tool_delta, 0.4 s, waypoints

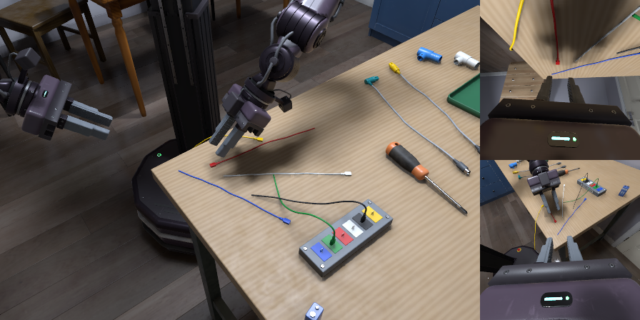R -274 446 530, 81 58 8, 9 0 -100, 28. L -68 545 574, -61 73 -30, 39 -4 -92, 31. Camera 605, -3 72 70, 100 4 0

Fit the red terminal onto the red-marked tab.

R500500500 L499491505501496494500
